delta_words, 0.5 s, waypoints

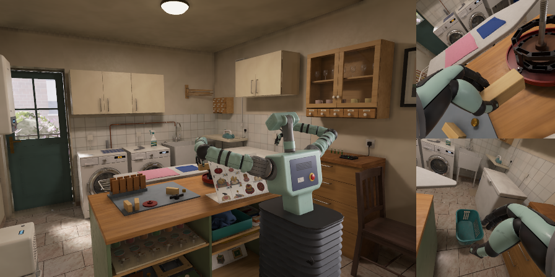R 556 303 2019, -40 92 4, 9 -1 100, 43, tips 12 11 105, 18 67 106, 3 67 105. L -53 422 1789, 25 97 3, 58 -13 -80, 21, tips 13 -22 104, 18 -56 105, 4 -56 105. Base. Camera 1474, 0 12 99, 100 1 0

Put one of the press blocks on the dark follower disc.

R right 0 open 1t500500500i500501500m500500500 L right 68 up 49 away 93 tipaway 1 ccw 3 tipright 1 close 15t501485495i499510497m500506498 B500500500
